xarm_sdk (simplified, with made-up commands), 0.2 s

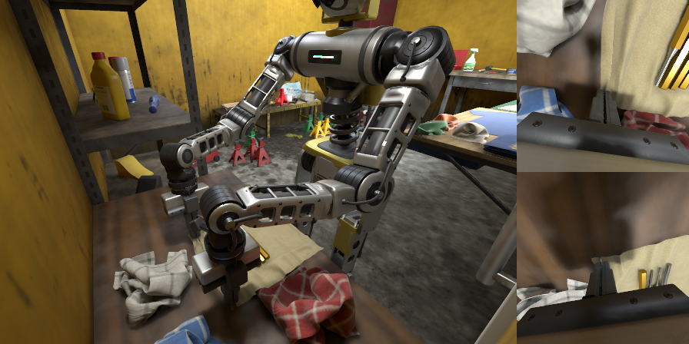R 518 2 835, 0 20 -98, -100 -3 -1, 2. L 518 218 833, 0 0 -100, -100 -3 -1, 2. Base. Camera 628 517 1269, -46 -76 -46, -85 52 -2
right.set_servo_cartesian([518.2, 1.6, 834.9, -179.6, 11.3, -88.2])
right.set_gripper_position(13)
left.set_servo_cartesian([517.8, 218.1, 833.2, -179.7, 0.2, -88.4])
left.set_gripper_position(14)
base.move(0.0, 0.0, 0.0)

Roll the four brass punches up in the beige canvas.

right.set_servo_cartesian([518.2, 0.5, 836.3, -179.7, 11.2, -88.4])
right.set_gripper_position(0)
left.set_servo_cartesian([517.3, 218.6, 834.7, -179.7, 0.1, -88.4])
left.set_gripper_position(0)
